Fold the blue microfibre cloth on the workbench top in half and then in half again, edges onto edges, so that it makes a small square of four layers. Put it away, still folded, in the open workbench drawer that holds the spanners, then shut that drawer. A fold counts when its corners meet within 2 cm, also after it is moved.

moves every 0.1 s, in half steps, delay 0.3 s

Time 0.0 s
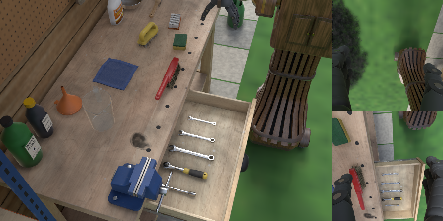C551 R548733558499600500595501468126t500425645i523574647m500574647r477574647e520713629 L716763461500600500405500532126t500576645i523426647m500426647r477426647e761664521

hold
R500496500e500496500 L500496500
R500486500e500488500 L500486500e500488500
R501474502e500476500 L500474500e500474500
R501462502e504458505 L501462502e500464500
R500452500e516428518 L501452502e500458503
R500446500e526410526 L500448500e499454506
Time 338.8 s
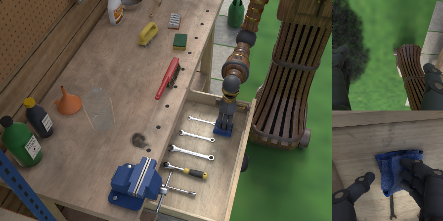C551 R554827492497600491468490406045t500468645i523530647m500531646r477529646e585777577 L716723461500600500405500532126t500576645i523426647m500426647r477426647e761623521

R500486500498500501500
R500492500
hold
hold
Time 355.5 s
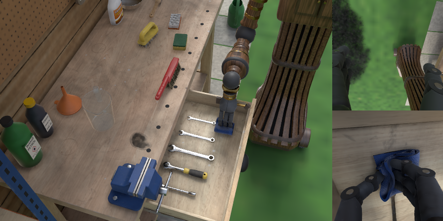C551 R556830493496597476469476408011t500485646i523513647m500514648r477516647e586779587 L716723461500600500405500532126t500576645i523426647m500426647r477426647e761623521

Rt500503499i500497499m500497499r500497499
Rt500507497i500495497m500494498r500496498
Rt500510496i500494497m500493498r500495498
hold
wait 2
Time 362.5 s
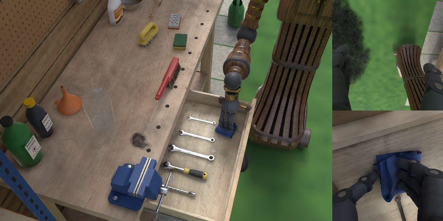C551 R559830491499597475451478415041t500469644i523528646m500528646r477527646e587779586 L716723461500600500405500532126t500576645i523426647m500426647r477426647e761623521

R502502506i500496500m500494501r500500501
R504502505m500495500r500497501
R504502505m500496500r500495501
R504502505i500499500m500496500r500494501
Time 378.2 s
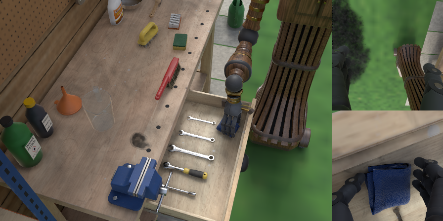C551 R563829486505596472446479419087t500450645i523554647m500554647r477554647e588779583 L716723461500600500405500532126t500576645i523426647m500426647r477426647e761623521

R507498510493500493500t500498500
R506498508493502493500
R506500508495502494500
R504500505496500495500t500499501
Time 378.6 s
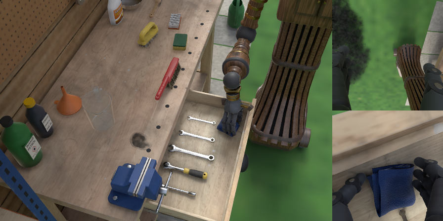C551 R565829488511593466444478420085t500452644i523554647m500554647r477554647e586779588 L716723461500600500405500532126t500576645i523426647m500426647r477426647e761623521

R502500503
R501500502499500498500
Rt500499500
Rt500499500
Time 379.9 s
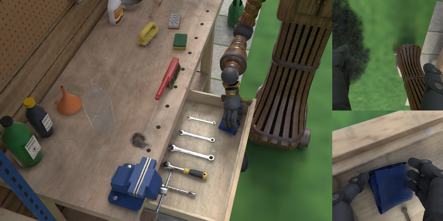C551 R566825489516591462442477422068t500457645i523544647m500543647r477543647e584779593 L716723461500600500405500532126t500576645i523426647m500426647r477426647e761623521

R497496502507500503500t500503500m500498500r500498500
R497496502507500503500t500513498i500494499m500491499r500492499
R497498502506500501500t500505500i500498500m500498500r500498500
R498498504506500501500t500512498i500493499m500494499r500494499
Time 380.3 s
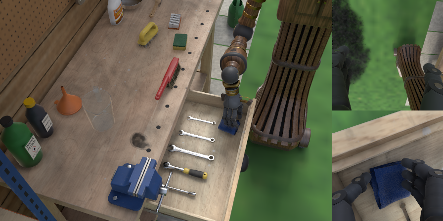C551 R565823490514593466443480421053t500463645i523532647m500533647r477533647e583779591 L716723461500600500405500532126t500576645i523426647m500426647r477426647e761623521

R497496502507500503500t500500501i500501500m500502500r500502500
R497496502507500503500
R497498502507500503500t500496501
R498498501508500501500
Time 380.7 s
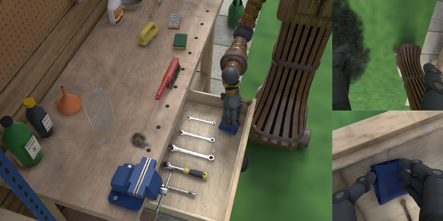C551 R564823490513595470443483420039t500471644i523528647m500527646r477528646e584778589 L716723461500600500405500532126t500576645i523426647m500426647r477426647e761623521

R498498501
R497496502506502501500
R496498505507502503500
R497498502507500503500
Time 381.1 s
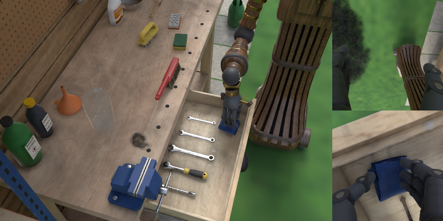C551 R564822491512596475443486419043t500469645i523530647m500530646r477530646e584778586 L716723461500600500405500532126t500576645i523426647m500426647r477426647e761623521

R498498504507500503500
R497496502507500503500
R497496502506500501500
R497496502506500501500
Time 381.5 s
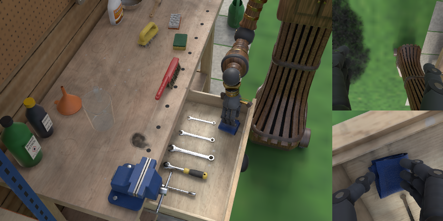C551 R563822491510597480442489419044t500468645i523530647m500530646r477530646e584778584 L716723461500600500405500532126t500576645i523426647m500426647r477426647e761623521

R497498502507500503500
R497498502508500501500
R498498504508500501500
R498498504507500503500
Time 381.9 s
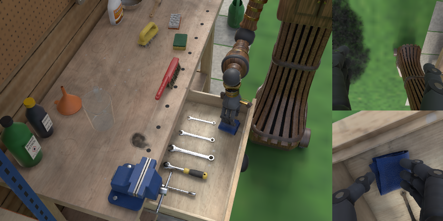C551 R562821492509598484442492419044t500468645i523530647m500530646r477530646e584778582 L716723461500600500405500532126t500576645i523426647m500426647r477426647e761623521

R498496501506500501500
R498496501506500501500
R497498502506500501500
hold
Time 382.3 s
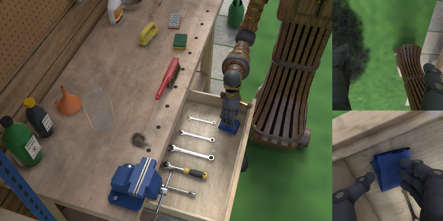C551 R562821493508599489442496418044t500468645i523530647m500530646r477530646e585777579 L716723461500600500405500532126t500576645i523426647m500426647r477426647e761623521

R498498501501500502500
hold
hold
R502510503503500500500
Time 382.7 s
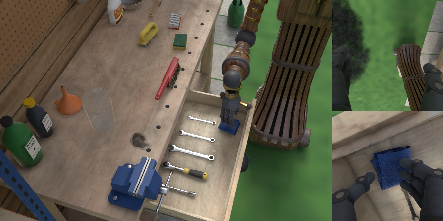C551 R561821493507599493442498418044t500468645i523530647m500530646r477530646e585777577 L716723461500600500405500532126t500576645i523426647m500426647r477426647e761623521

R502520506506500501500
R502524506507500503500
R502524506507500503500
R503524508507500503500
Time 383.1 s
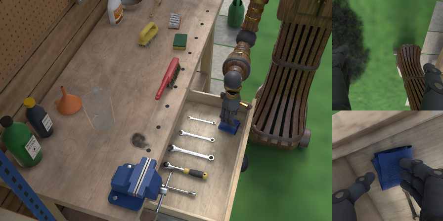C551 R561822494507600494442499418044t500468645i523530647m500530646r477530646e585777577 L716723461500600500405500532126t500576645i523426647m500426647r477426647e761623521

R502518506506500501500
R501510504
hold
hold
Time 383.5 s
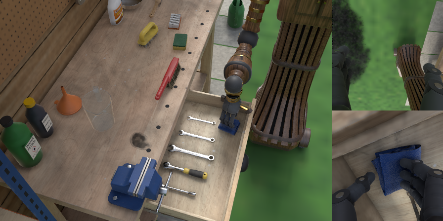C551 R562827495505600499442503418044t500468645i523530647m500530646r477530646e587777576 L716723461500600500405500532126t500576645i523426647m500426647r477426647e761623521

Rr500500501
R500502500
R498502494500498500500
R496500491500494500500m500501501
R495500486500494500500
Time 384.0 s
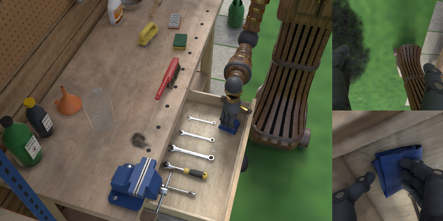C551 R562828495505600500442503418044t500468645i523530647m500530646r477531647e587777576 L716723461500600500405500532126t500576645i523426647m500426647r477426647e761623521

R495502486500494500500
R497502485500492500500
R495500484500492500500
R495500484500494500500
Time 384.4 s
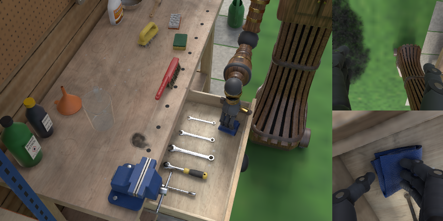C551 R561828493505600500445503416044t500468645i523530647m500530647r477529647e587777574 L716723461500600500405500532126t500576645i523426647m500426647r477426647e761623521

R495502486500494500500
R495502486500494500500m500501500r500502500
R496500488500494500500
hold
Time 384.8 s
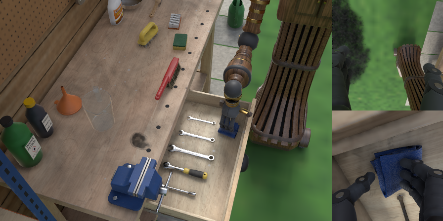C551 R560828490505600500450503414044t500468645i523530647m500530647r477529647e586776571 L716723461500600500405500532126t500576645i523426647m500426647r477426647e761623521

R500502497r500502500
Rr500502500
Ri500501500
R500500500t500510500i500491500m500491500r500491500
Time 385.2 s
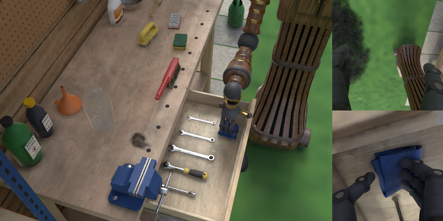C551 R559828488504600501452503412044t500468645i523530647m500530647r477530646e586775568 L716723461500600500405500532126t500576645i523426647m500426647r477426647e761623521

Rt500514500i500489500m500489500r500490501
Ri500489500m500489500r500490501
Ri500491500m500492500r500491500
hold
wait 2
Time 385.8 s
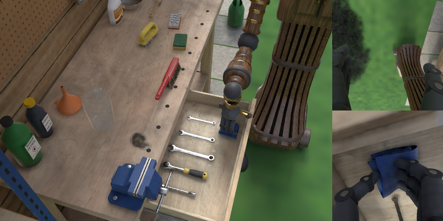C551 R559828488504600500452503412026t500478645i523522647m500521647r477522647e586775568 L716723461500600500405500532126t500576645i523426647m500426647r477426647e761623521

hold
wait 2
R500494500
R500486500
R500484500
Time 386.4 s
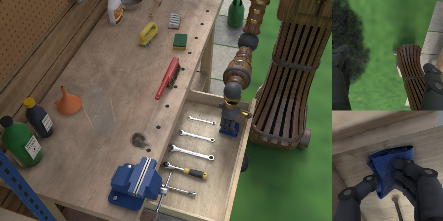C551 R559828488505600501452503412018t500482645i523517647m500517647r477517647e586775568 L716723461500600500405500532126t500576645i523426647m500426647r477426647e761623521

R500484500
hold
hold
hold
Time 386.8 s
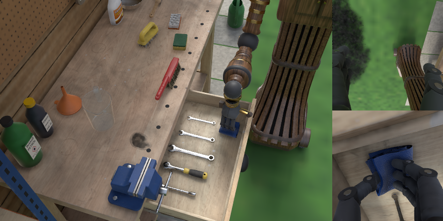C551 R559826488505600501452503412017t500482645i523516647m500517647r477516647e586775568 L716723461500600500405500532126t500576645i523426647m500426647r477426647e761623521

hold
Rt500506500i500495500m500494500r500495500
hold
Ri500495500m500494500r500495500
Rt500506500i500494500m500494500r500495500
Rt500506500i500494500m500494500r500495500
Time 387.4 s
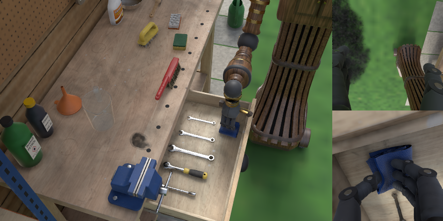C551 R559825488505600501452503412016t500483645i523515647m500516647r477515647e586775568 L716723461500600500405500532126t500576645i523426647m500426647r477426647e761623521

Ri500494500m500494500r500495500
Rt500506500i500494500m500493500r500494500
Rt500507499i500494500m500492499r500494500
Rt500503499i500494500m500496499r500494500
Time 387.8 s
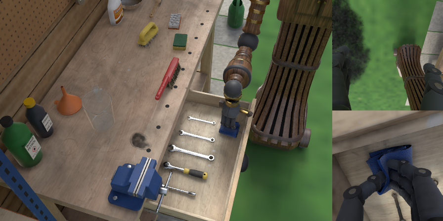C551 R559825488505600501452503412003t500489645i523509647m500509647r477509647e586775568 L716723461500600500405500532126t500576645i523426647m500426647r477426647e761623521

Rt500507497i500498499m500493497r500498499
Rt500511495i500497498m500490496r500497498
Rt500513495i500497498
Rr500498499
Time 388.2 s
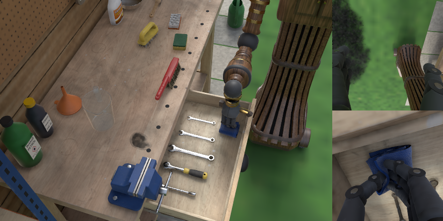C551 R559825488505600501452503412002t500489647i523501647m500509649r477502647e586775568 L716723461500600500405500532126t500576645i523426647m500426647r477426647e761623521

hold
Rm500489496
hold
hold
Ri500502500r500502500
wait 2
Ri500502500r500502500
Ri500502500r500502500
hold
Ri500502500r500502500
Ri500502500r500502500
Rr500502500
Ri500502500r500503500
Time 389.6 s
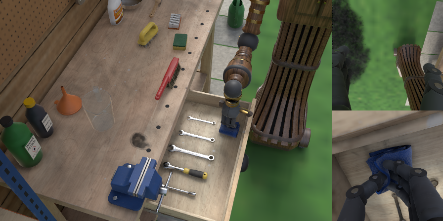C551 R559825488505600501452503412001t500491647i523502645m500509649r477504645e586775568 L716723461500600500405500532126t500576645i523426647m500426647r477426647e761623521

Ri500502500r500503501
Ri500502500r500503501
Ri500503500r500504501
Ri500503501
R500500503500498500500i500503501r500503501
R498500504500496500500i500504501
R498500504
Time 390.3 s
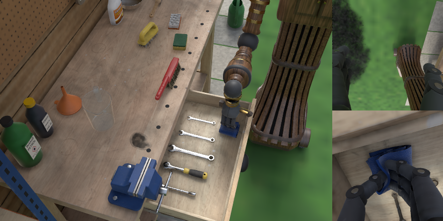C551 R559825488505600501452503412001t500491647i523505645m500509649r477508646e586775568 L716723461500600500405500532126t500576645i523426647m500426647r477426647e761623521

R500500503498496501500i500503501r500501500
R500500503
R499500506498496501500
Ri500501500
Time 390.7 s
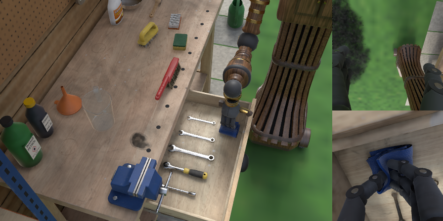C551 R559825488505600501454503411001t500491647i523508646m500509649r477511647e585775568 L716723461500600500405500532126t500576645i523426647m500426647r477426647e761623521

R498502504499496498500
R498500504497496500500
R499500506498496501500
hold
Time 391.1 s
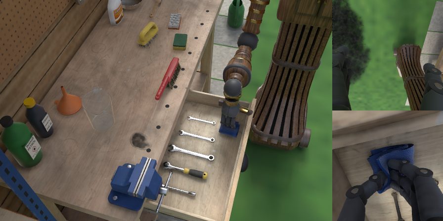C551 R559825489504600500456501410001t500491647i523511647m500509649r477511647e586775570 L716723461500600500405500532126t500576645i523426647m500426647r477426647e761623521

R500500503500496500500
R500500503498496501500
R498500504498496501500
hold
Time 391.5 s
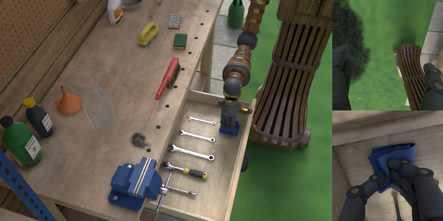C551 R559825490504600499459500409001t500491647i523511647m500509649r477511647e585775571 L716723461500600500405500532126t500576645i523426647m500426647r477426647e761623521

R499500506500496500500
R499500506498496501500
R498500504498496501500
R500500503
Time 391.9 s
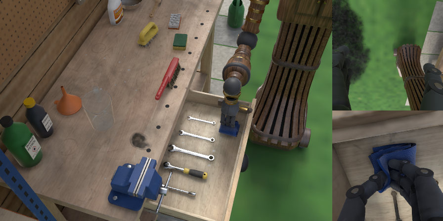C551 R558825490503600498461499408001t500491647i523511647m500509649r477511647e585776572 L716723461500600500405500532126t500576645i523426647m500426647r477426647e761623521

R500500503499496498500
hold
hold
hold
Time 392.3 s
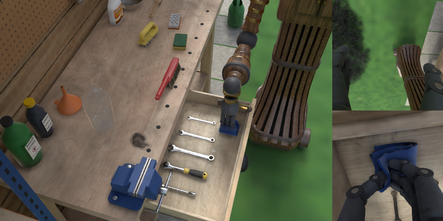C551 R558825491503600497464499407001t500491647i523511647m500510649r477511647e585776573 L716723461500600500405500532126t500576645i523426647m500426647r477426647e761623521

R501502502498500501500
R501506502
R501508502497500502500
R500510503
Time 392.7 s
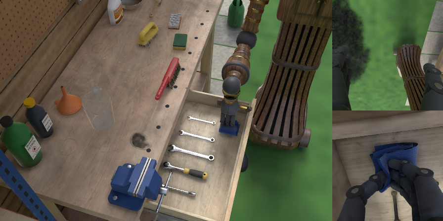C551 R558826491503600497465498406001t500491647i523511647m500510649r477511647e585776574 L716723461500600500405500532126t500576645i523426647m500426647r477426647e761623521

R501510504498500501500
R501508502498500501500
R501506502
hold
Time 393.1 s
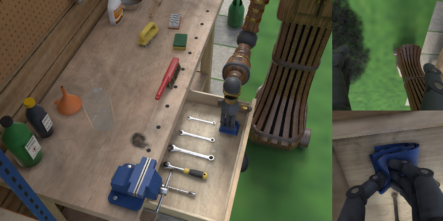C551 R558827492502600495465496406001t500491647i523511647m500510649r477511647e586777575 L716723461500600500405500532126t500576645i523426647m500426647r477426647e761623521

hold
R505502496499502498500
R509502491499506498500
R511502487
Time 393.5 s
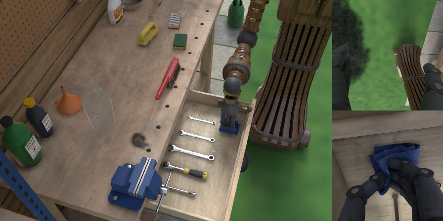C551 R558828492501600494465495406001t500491647i523511647m500510649r477511647e586777576 L716723461500600500405500532126t500576645i523426647m500426647r477426647e761623521

R511502487502506499500
R511502487500506497500
R510502490499504498500
R505502494500502500500
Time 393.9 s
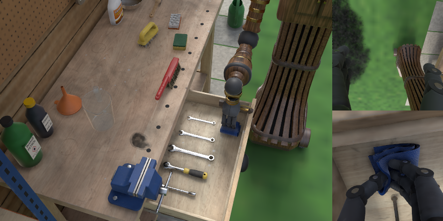C551 R560828490502600493463495407001t500491647i523511647m500510649r477511646e587777575 L716723461500600500405500532126t500576645i523426647m500426647r477426647e761623521

R503502498
hold
hold
Rt500497498i500499500m500500497r500499500
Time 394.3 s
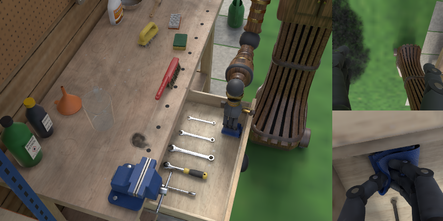C551 R561828488502600493460495409001t500491647i523511647m500510649r477511646e589777573 L716723461500600500405500532126t500576645i523426647m500426647r477426647e761623521

Rt500487497i500508500m500510496r500508500
Rt500476497i500519500m500518496r500519500
Rt500465496i500530498m500531496r500527499
R500500500t500465497i500537497m500536497r500535498
Rt500471500i500543495m500532500r500545495
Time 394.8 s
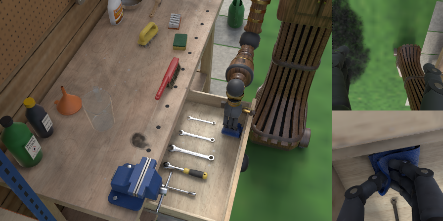C551 R561828488502600493460495409002t500490646i523511647m500510648r477511646e589777573 L716723461500600500405500532126t500576645i523426647m500426647r477426647e761623521

Rt500477502i500538496m500526502r500549492
Rt500482502i500517501r500542490
Ri500501503m500508502r500527491
Rm500503501r500496503
